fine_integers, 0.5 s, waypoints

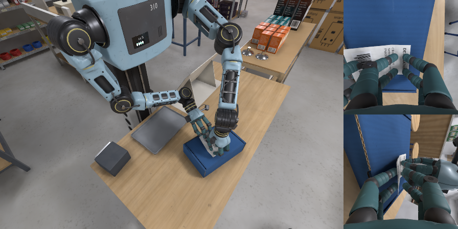R 391 35 914, 83 -23 -51, 49 -14 86, 8, tips 18 -13 131, 19 11 131, -19 11 131, -19 -13 131. L 466 13 891, 0 0 -100, 96 -26 0, 8, tips 18 11 130, 19 -13 131, -19 -14 131, -19 11 130. Base. Camera 598 -384 1566, -48 47 -74, 74 67 -6
39105,3528,91441,17555,13325,7551,759,1849,-1253,13116,1857,1127,13058,-1857,1134,13105,-1857,-1257,13120,46582,1261,89102,-24954,-19051,-10,789,1845,1104,12991,1857,-1305,13064,-1857,-1359,13061,-1857,1102,12982,0,0,0

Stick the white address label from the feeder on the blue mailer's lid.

38854,3628,92262,17303,14407,9139,1978,1849,-2153,13016,1857,1219,13031,-1857,1369,13006,-1857,-2158,13020,46543,1298,88048,-24960,-19006,112,3134,1745,2504,13491,1857,-2156,13341,-1857,-2178,13336,-1857,2708,13509,5,4,-3
